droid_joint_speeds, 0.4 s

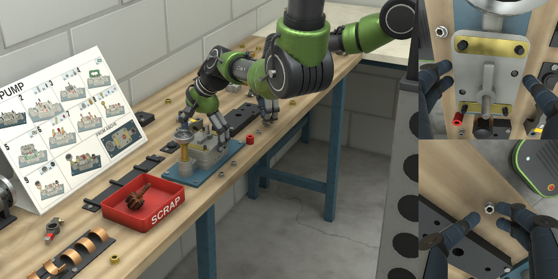R joints -3 -15 88 -37 -49 -116, 392 -255 833, 0 0 -100, -74 67 0, 20, tips 0 -19 146, 12 18 147, -12 17 146. L joints -36 -1 80 -29 -49 -131, 444 9 864, 0 0 -100, 100 -1 0, 93, tips 0 55 145, 12 -55 147, -12 -54 146. Torso joints 821. Base. Camera -284 1150 1578, 47 -75 -47, -86 -51 -3

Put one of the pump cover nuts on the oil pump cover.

[0.00, 0.00, 0.00, 0.00, 0.00, 0.00, 0.84, 0.000, 0.000, 0.000, 0.000, 0.000, 0.000, 0.000, 0.000, 0.000, 0.00, -0.01, 0.06, 0.02, -0.04, -0.02, 0.27, 0.000, 0.000, 0.000, 0.000, 0.000, 0.000, 0.000, 0.000, 0.000, 0.000, 0.000, 0.000, 0.000]
